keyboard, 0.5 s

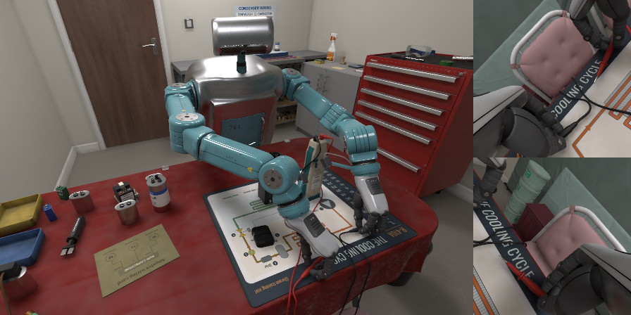R 155 476 336, -1 100 0, 63 1 -77, 5, tips 15 34 125, 21 53 125, 4 54 125. L 309 476 445, -1 100 3, -24 -3 97, 4, tips 15 -37 124, 22 -56 125, 5 -57 125. Base. Camera 494, -1 51 86, 100 3 0

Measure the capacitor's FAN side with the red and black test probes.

R> a8 r56 w1 k12 q8 l2 x5 thumb -1 -6 3 index 1 2 1 middle 0 1 1 L> x4
